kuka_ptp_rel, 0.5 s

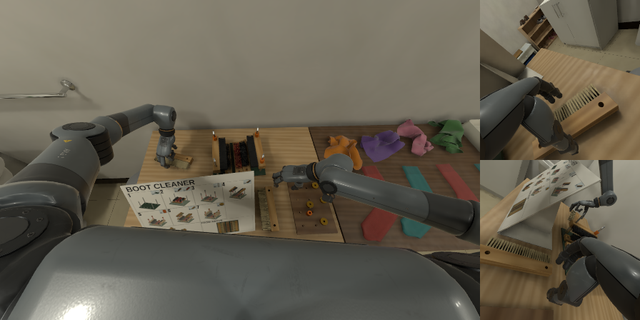R joints 17 77 -59 130 68 -32 -26, 370 -164 115, 1 1 -100, 25 97 1, 49, tips 16 14 124, 27 80 125, 6 80 125, -13 41 67. L joints 53 45 -81 36 -89 88 -12, 514 380 48, 10 -3 -99, 97 -21 10, 86, tips 17 5 124, 28 -98 125, 6 -98 125, -13 -40 67. Torso joints 783. Base. Head 4 60. Camera 117 5 741, 50 3 -87, 7 -100 0

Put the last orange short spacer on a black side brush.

R: PTP_REL {A1 -7.56, A2 14.32, A3 -1.76, A4 0.44, A5 20.74, A6 11.72, A7 -25.70}
R: GRIP(48.9)
L: PTP_REL {A1 0.01, A2 -0.04, A3 0.00, A4 -0.08, A5 0.00, A6 0.01, A7 -0.03}
L: GRIP(86.9)
